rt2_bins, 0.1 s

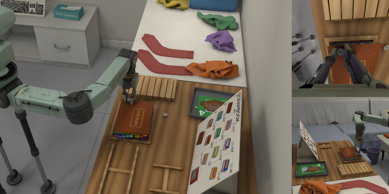R 624 332 75, 0 0 -100, 99 16 0, 19. Base. Camera 1116 -771 1191, -25 69 -68, 93 36 1

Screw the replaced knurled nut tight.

0 128 128 128 127 128 86 225 128 128 128
